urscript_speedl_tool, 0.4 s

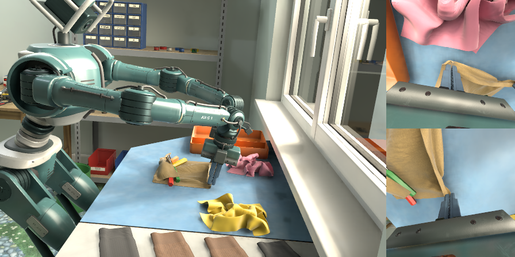R 87 473 1078, -20 98 3, 98 20 -9, 2. L 106 473 1264, -21 98 1, -8 0 -100, 2. Base. Camera 1242, 2 28 96, 100 -6 0

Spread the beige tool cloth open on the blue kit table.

speedl(in_tool([-0.001, 0.009, 0.007, 0.01, 0.00, 0.00]), a=5) # right
rq_move(255) # right
speedl(in_tool([0.009, 0.000, 0.009, 0.00, 0.00, 0.00]), a=5) # left
rq_move(252) # left
set_base([0.000, 0.000, 0.000])
